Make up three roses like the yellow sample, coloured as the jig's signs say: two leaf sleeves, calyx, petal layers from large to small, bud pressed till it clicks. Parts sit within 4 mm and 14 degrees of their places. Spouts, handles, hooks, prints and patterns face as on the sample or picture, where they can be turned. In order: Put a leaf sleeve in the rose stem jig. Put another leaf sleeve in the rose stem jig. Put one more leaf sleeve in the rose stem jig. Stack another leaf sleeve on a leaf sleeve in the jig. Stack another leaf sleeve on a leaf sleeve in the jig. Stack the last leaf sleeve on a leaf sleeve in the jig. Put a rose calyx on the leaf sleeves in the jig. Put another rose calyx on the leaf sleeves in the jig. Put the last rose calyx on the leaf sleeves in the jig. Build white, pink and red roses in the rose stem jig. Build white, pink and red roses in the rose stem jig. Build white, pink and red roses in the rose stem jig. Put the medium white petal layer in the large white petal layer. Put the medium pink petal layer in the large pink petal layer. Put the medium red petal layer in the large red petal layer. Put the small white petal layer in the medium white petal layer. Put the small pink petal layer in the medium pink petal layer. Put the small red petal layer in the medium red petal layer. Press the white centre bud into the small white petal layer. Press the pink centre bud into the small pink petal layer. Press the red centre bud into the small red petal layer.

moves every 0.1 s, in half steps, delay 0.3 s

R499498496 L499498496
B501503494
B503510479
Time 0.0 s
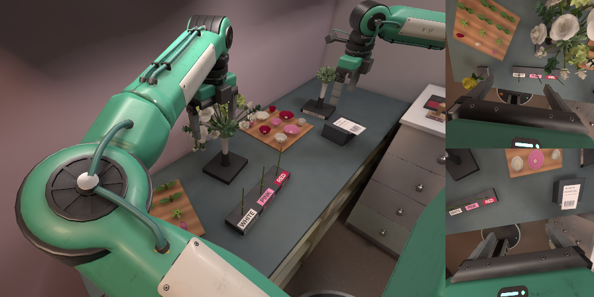C540 R594587417500600500571500570110e685549411 L494583373500600499571501571110e471542284

B505518462
B505522455
R499496496 B505520461
B503512476
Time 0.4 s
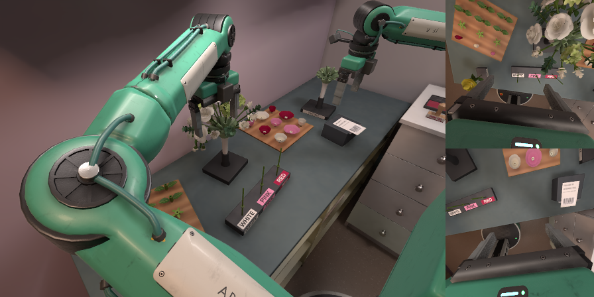C540 R599587416500600499575500566110e689549404 L497583378500600499575501567110e469542290

hold
hold
hold
hold
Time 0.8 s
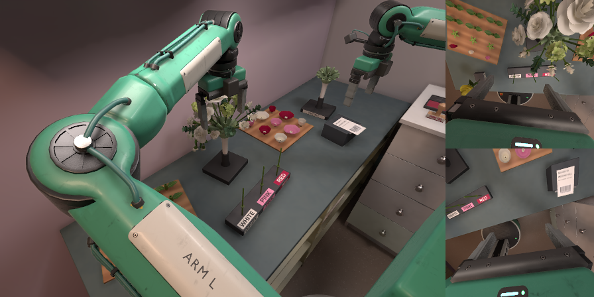C540 R604587413500600500580500560110e694549395 L499583383500600499580501561110e466542298

hold
hold
hold
hold
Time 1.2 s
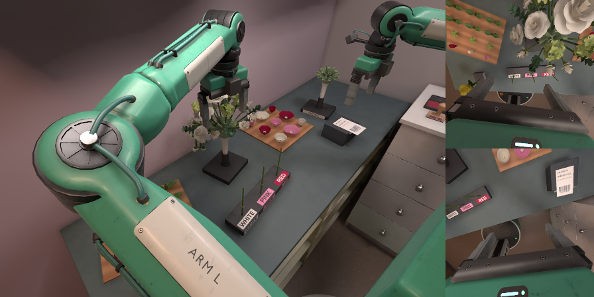C540 R605587413500600499580500560110e694549395 L500583383500600499580501561110e466542298

L485482494
L464470492500502500500
L439480487500514500500
L423502486500528500460
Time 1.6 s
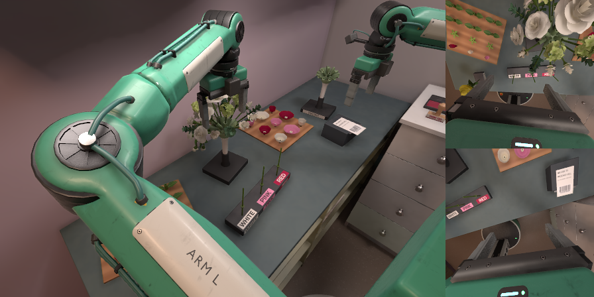C540 R605587413500600499580500560110e694549395 L499582383499600499580501561110e466542297

L415518485500536500460e470526474
L417524485502538500460e470528474
L421528484502536500460e472530476
L421532486500536500464e476528479
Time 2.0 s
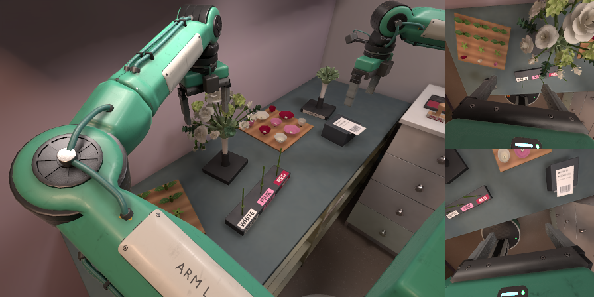C540 R605587413500600499580500560110e694549395 L484581380500600499589501546078e461545292

L421536486500536502500
L423538486500538502500
L423540486500538500500
L423540486500536500500
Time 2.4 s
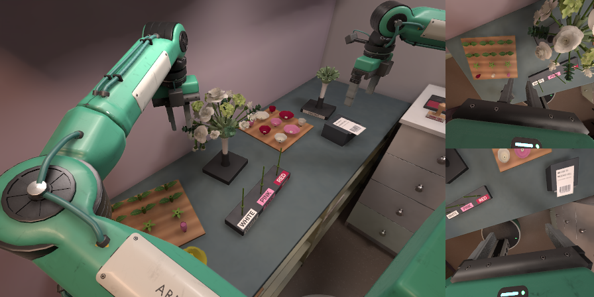C540 R605587413500600499580500560110e694549395 L467589378500600500598500520028e455551287

L425542486502536500500
L427544487502536502500
L427544487500536502500e489528494
L429546487500538500500e491524495
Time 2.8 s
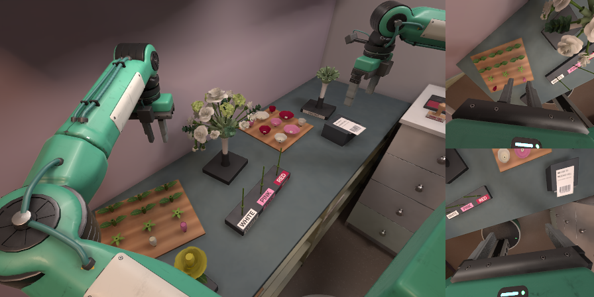C540 R605587413500600499580500560110e694549395 L450598375500600500600500493028e450558283

L429548487500538500500e493524495
L429550487502536502500
L431550489502536502500
L431552489500536500500
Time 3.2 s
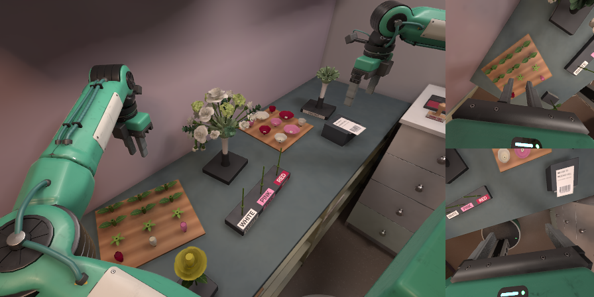C540 R605587413500600499580500560110e694549395 L435608372500600500594500465028e448564281

L433554488500536500500
L437554488500538502500
L438556490502538502500
L440560489502536502500
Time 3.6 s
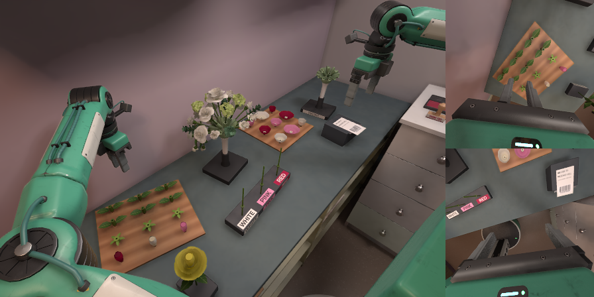C540 R605587413500600500580500560110e694549395 L420620370501600500581499442028e446571281

L444564491500536502500e506534525
L448566490500536502500e508534525
L458566492500530500500e512534526
L468564493500522500500
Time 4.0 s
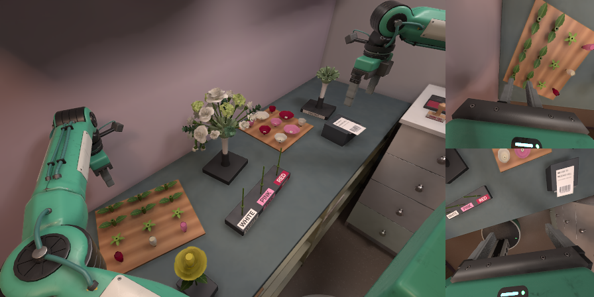C540 R604587413500600500580500560110e694549395 L407633368500600500562500422028e447578283

L481550495500512502500
L491536495
L500516498
L502504498
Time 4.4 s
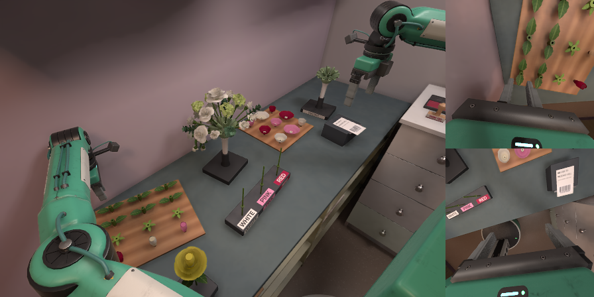C540 R604587413500600499580500560110e694549395 L400647367501600500548499412028e448585287

hold
hold
hold
hold
L503496495
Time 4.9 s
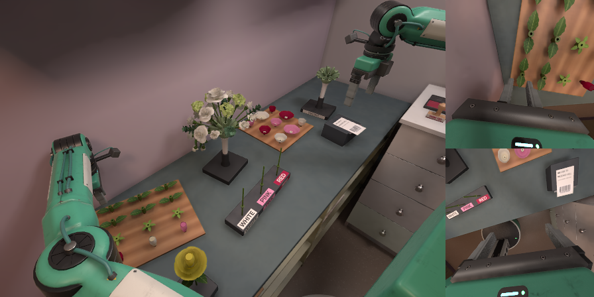C540 R605587413500600499580500560110e694549395 L399649367500600500548500412028e448586287

hold
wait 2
L506514497
L510530498
L510540498
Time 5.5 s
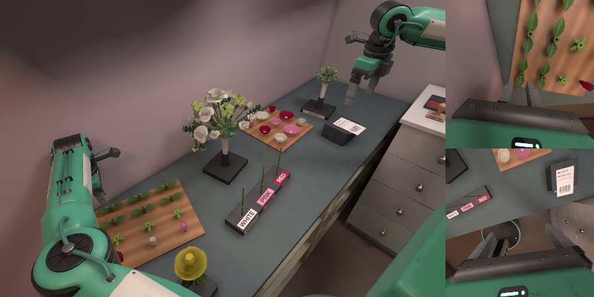C540 R605587413500600499580500560110e694549395 L399649366500600500548500412028e448586287

L510540498502500500500
L508538497
L502528498
L502516498
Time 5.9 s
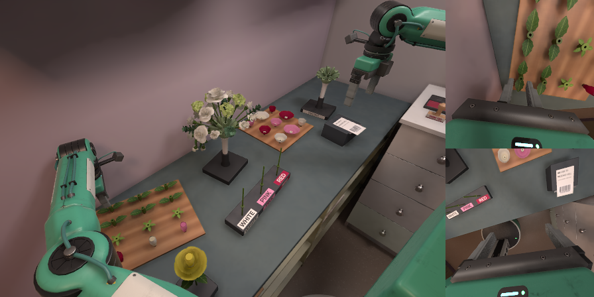C540 R605587413500600499580500560110e694549395 L401655366500600500548500412028e447590286

L502506498
hold
L500498498500500500481
hold
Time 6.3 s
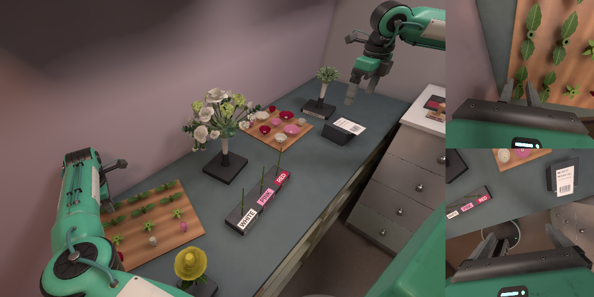C540 R604587413500600499580500560110e694549395 L402661366500600500548500412028e448592286

hold
hold
L502494498
L502476498
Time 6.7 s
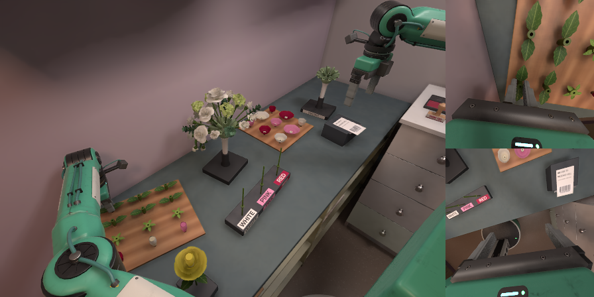C540 R605587413500600500580500560110e694549395 L401661366500600500548500412011e448592286

L504456497e500476498
L515444496e494468491
L531440493500498500500e489466482
L548446494500484500500
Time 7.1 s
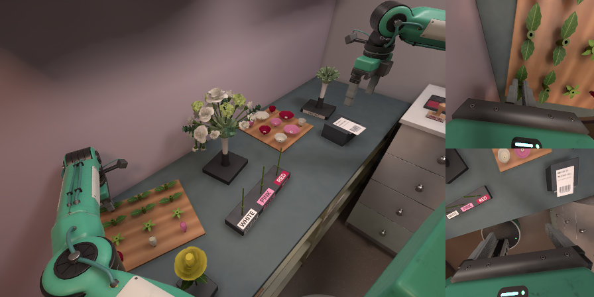C540 R604587413500600499580500560110e694549395 L401658367500600500548500412010e447590285

L558454493500470500500
L566460494500462498500
L568462493500460498500
L568464493500462498500
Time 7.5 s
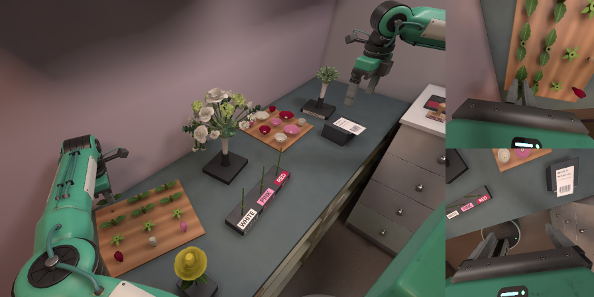C540 R605587413500600499580500560110e694549395 L409647366500600500555501416010e444583279

L568466493500462498500
L569470491500460500500e498478486
L569470491500460500500
L570470493500462498500
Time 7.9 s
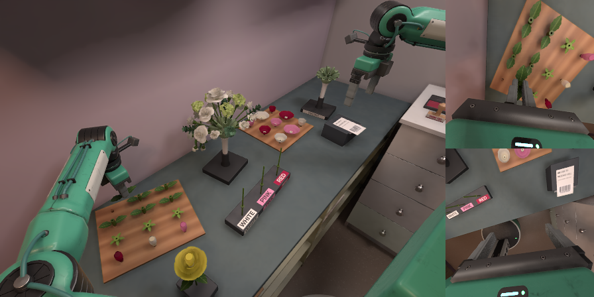C540 R605587413500600499580500560110e694549395 L423639365500600501576501435010e443579273

L570470493500462498500
L570472493500462498500
L570472493500462498500
L572474493500462498500
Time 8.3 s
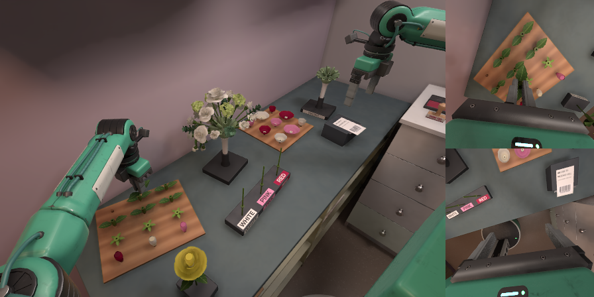C540 R605587413500600499580500560110e694549395 L438633364499600501592501460010e442575270

L572476493500460498500e505478507
L572476493500460500500e506478511
L571476491500462500500e506482513
L571476491500462498500
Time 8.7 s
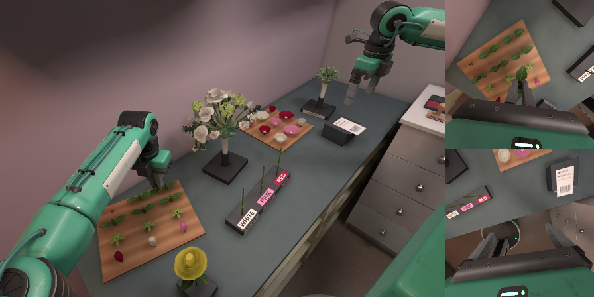C540 R605587413500600499580500560110e694549395 L453628363500600501599500487010e443571270

L572478493500462498500
L574478492500462498500
L572480493498460500500
L572480493500460500500
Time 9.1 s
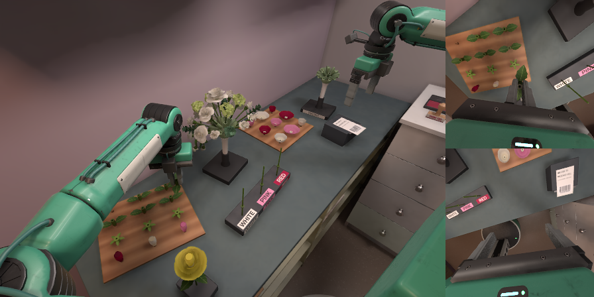C540 R605587413500600499580500560110e694549395 L469623362499600501599500516010e444567272

L574482492500462498500
L573484490500462498500e514478524
L573486490500462498500e516474526
L573488490500462500500
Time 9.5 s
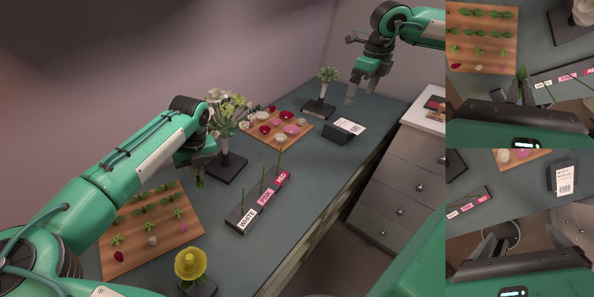C540 R605587413500600499580500560110e694549395 L484619361499600500590501544010e446564277

L574492492500462500500
L572498493500466498500
L565504492500474498500
L547514492500486500500
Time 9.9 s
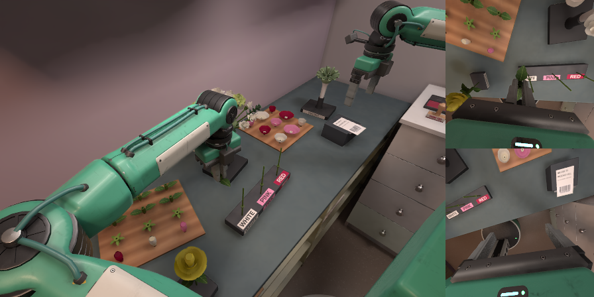C540 R605587413500600499580500560110e694549395 L500616360499600500574501567010e450558283

L528518496
L512514496
hold
hold
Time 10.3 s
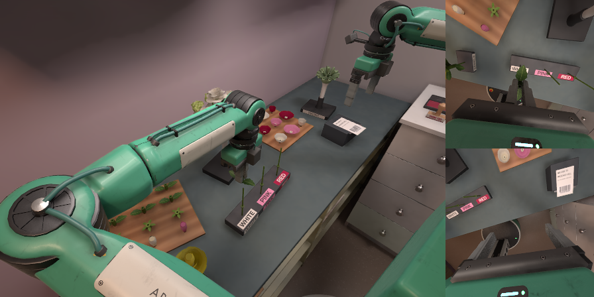C540 R605587413500600499580500560110e694549395 L512618359499600500562501578010e453558289

hold
hold
hold
L498500498
hold
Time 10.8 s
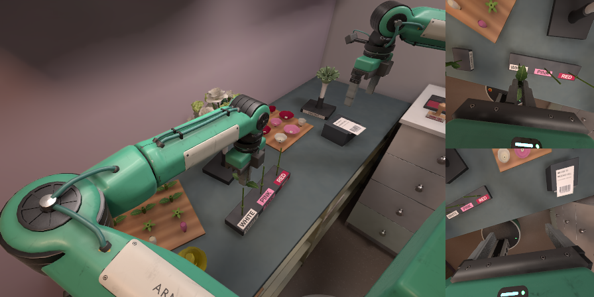C540 R605587413500600499580500560110e694549395 L513620359499600500562501578010e453558289

hold
L497498496
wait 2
L500500498
L498504498502500498500
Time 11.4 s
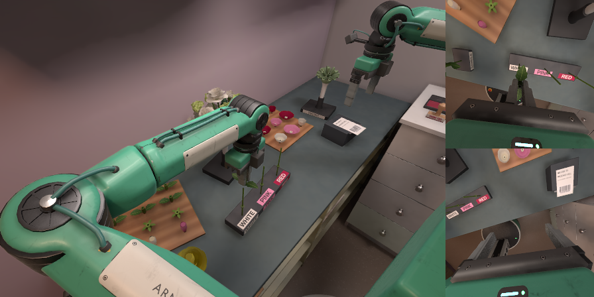C540 R605587413500600499580500560110e694549395 L513620359499600500562501578010e453558289

L495508497
L495510497
L498510498
L500510498
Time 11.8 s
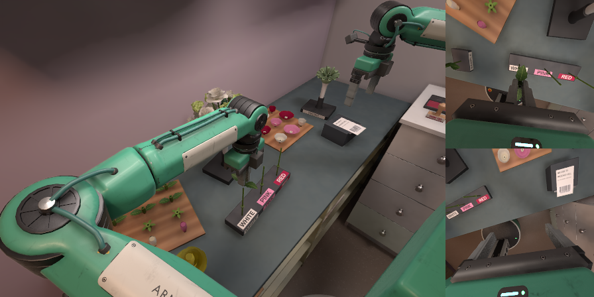C540 R605587413500600499580500560110e694549395 L512621359500600500563500578010e452559288

L502510498
L500510498
L500510498
L499510496
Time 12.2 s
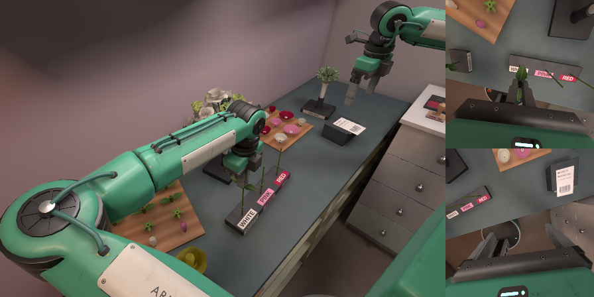C540 R605587413500600499580500560110e694549395 L512623359500600500563500578010e452560289

L499510496
L500510498e500502502
L500508498e500502502
Le500498500
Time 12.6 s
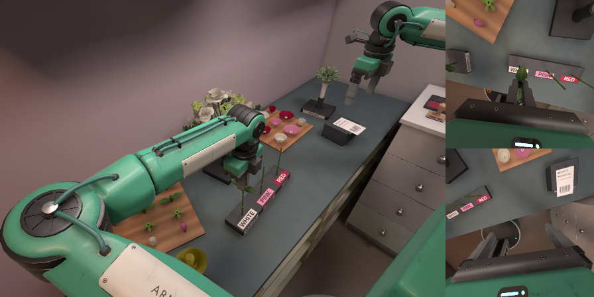C540 R605587413500600499580500560110e694549395 L512626359500600500563500578010e452562289

hold
hold
L500516498
L500534498
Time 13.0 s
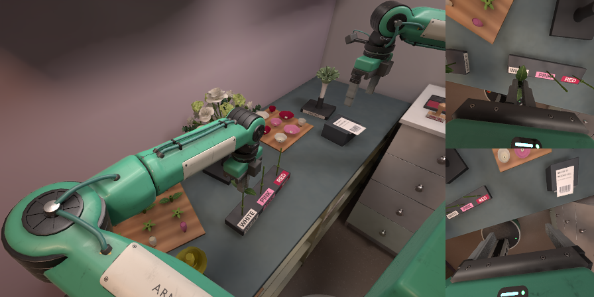C540 R605587413500600499580500560110e694549395 L512627359500600500563500578010e452561289

L500544498
L499544496
L499544496
L500542498
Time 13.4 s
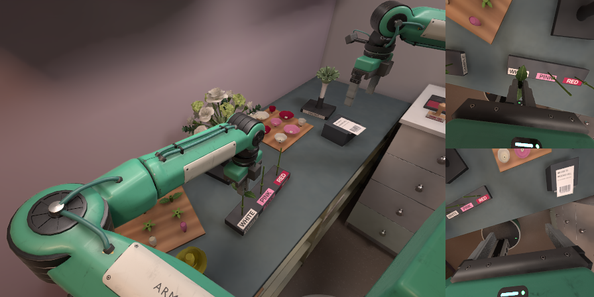C540 R605587413500600499580500560110e694549395 L512633359500600500562500578010e452565290

L500540498
L500534498
L499520496
L500508498500500500517
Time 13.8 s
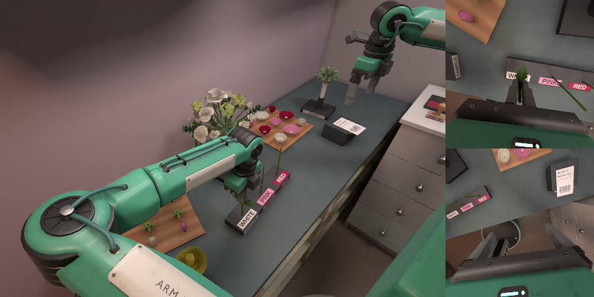C540 R605587413500600499580500560110e694549395 L512643359500600500563500578010e451570291

hold
hold
hold
L500494498
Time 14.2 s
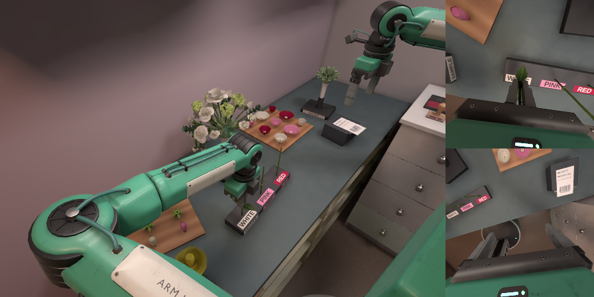C540 R605587413500600499580500560110e694549395 L512646359500600500563500578027e451572292

L499472496e502484498
L499446496e501470492
L499426496e502460489
L498416498
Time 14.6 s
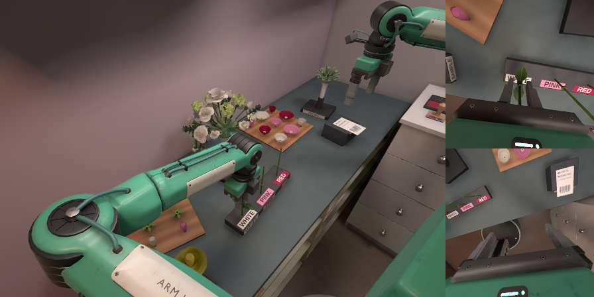C540 R605587413500600499580500560110e694549395 L512644359500600500563500578027e451570291

L484418503500502500500
L466432505500506500500
L451462508500518500500
L443488509500530500500
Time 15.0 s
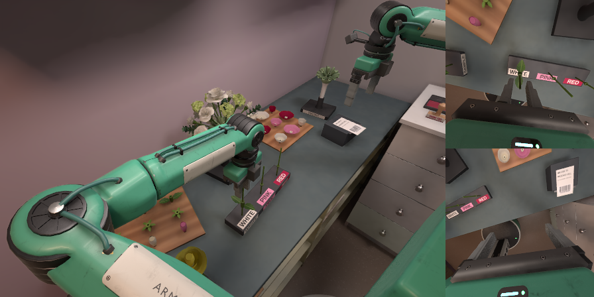C540 R605587413500600499580500560110e694549395 L511627359500600500563500578027e452562288

L441504511500536500500
L441506511500538500500e489512483
L443508511502538500500
L443510511502538502500
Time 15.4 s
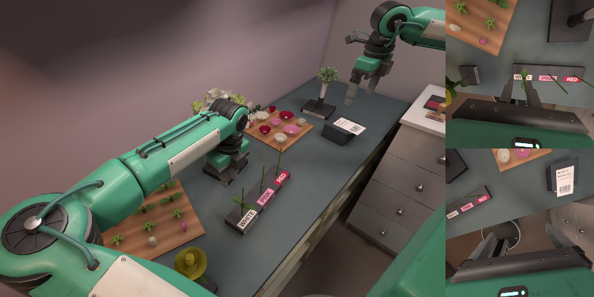C540 R605587413500600499580500560110e694549395 L499623362501600500577500564027e449563284

L443512511500538502500
L443512511500538502500
L443514511500538500500
L443516509500538500500
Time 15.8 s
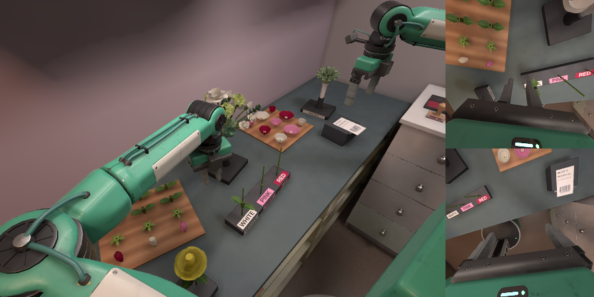C540 R605587413500600499580500560110e694549395 L487625364500600500592500540027e447566281

L443516509502538502500
L445516511502538502500e497508496
L445516511500538500500e498512498
L445514511500538502500e498516500
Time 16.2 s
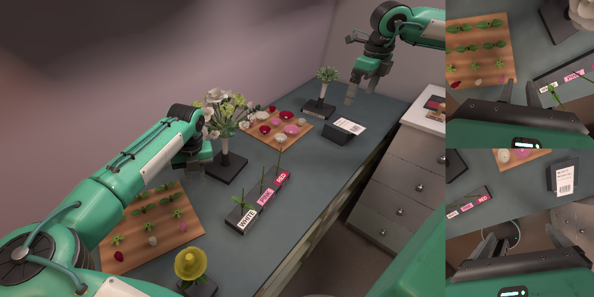C540 R605587413500600499580500560110e694549395 L475629367500600500599500513027e446570279

L445518511502538502500e498516502
L445518511502538502500
L445518511500538500500
L445518511500538500500
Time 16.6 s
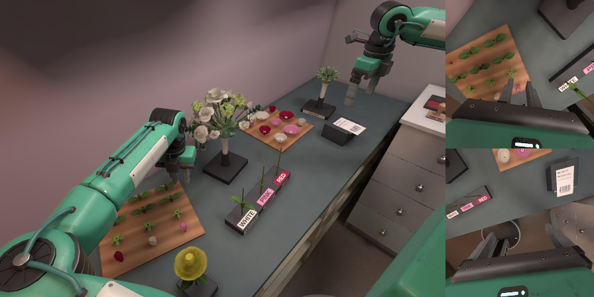C540 R605587413500600499580500560110e694549395 L463633370500600500599500484027e445573278

L447520510500538502500
L447522510502538502500
L445520511502538502500
L445522509500538500500
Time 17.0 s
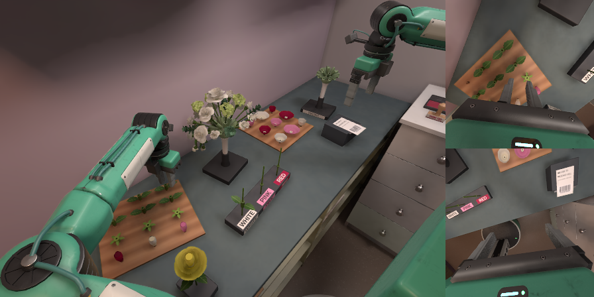C540 R605587413500600499580500560110e694549395 L451637372500600500590499457027e445576279

L447522510500538500500e507514521
L449524510502538502500e507510519
L449526510502538502500
L449526508500538502500
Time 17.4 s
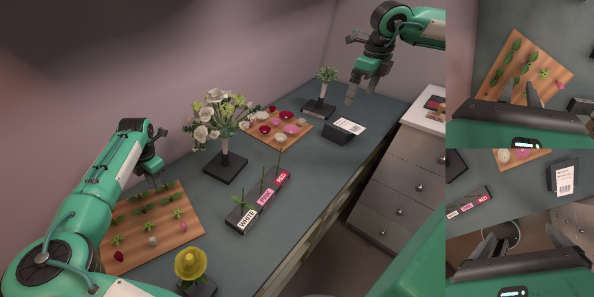C540 R605587413500600500580500560110e694549395 L439642375501600500575499434027e446580282

L453528509500534502500
L459528509502528502500
L468528505500516500500
L478524501
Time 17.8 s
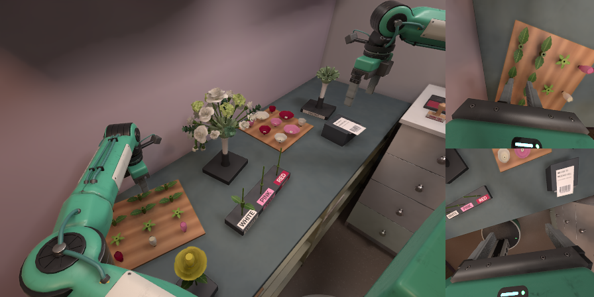C540 R605587413500600500580500560110e694549395 L428648377500600500554500416027e448583286

L490516500
hold
L500496498502500502500
hold
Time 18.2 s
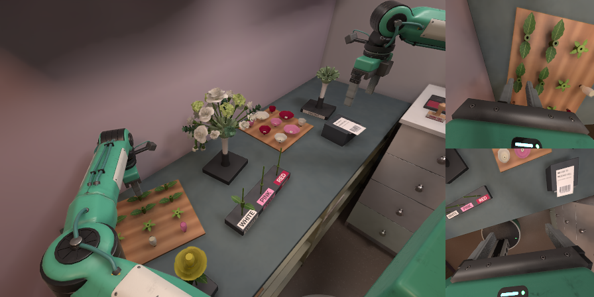C540 R605587413500600499580500560110e694549395 L423654378501600499548499412027e449587289

hold
hold
hold
L502498500
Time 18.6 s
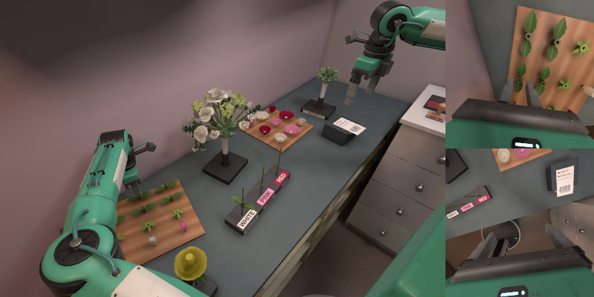C540 R605587413500600499580500560110e694549395 L423653378500600500548500412027e449587289

hold
L502498498
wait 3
L500514498
L500530498
L500536498
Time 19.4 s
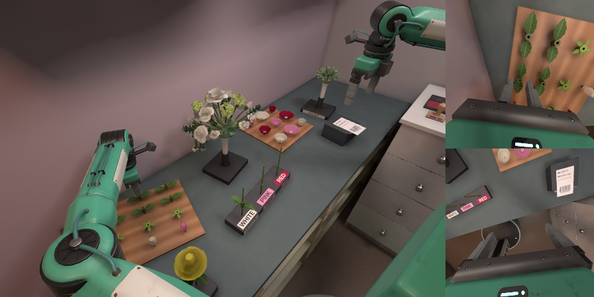C540 R605587413500600499580500560110e694549395 L423653378500600500548500412027e449587289

L502530498
L502516498
hold
L500500498
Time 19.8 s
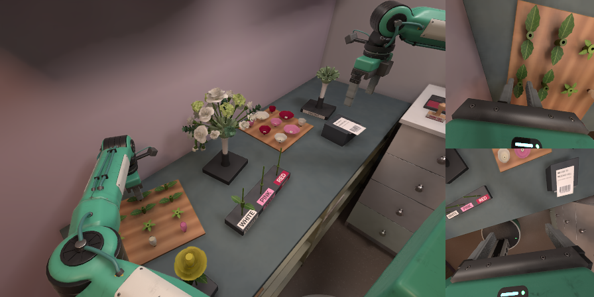C540 R605587413500600499580500560110e694549395 L423660378500600500548500412027e449591290

L500500498500500500482
hold
hold
hold
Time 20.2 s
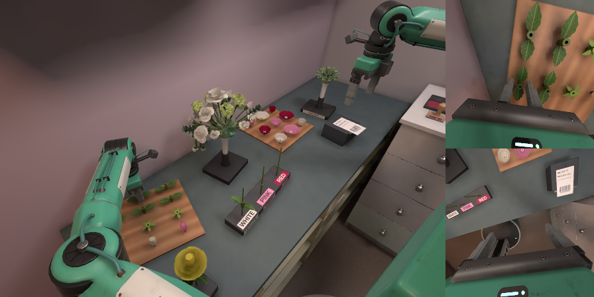C540 R605587413500600499580500560110e694549395 L423661378500600500548500412021e449591290

L502494498
L502478498500500500497e503484504
L502458498
L508440497
L519432493500496500500
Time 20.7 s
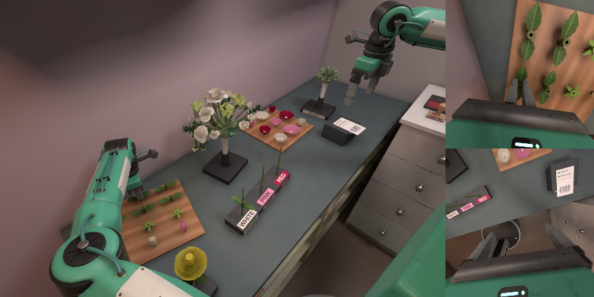C540 R605587413500600499580500560110e694549395 L423661378500600500548500412010e449590290

L535432488500484500500
L550438486500470500500
L560446482500464498500e493466479
L563454478500462498500e493470479
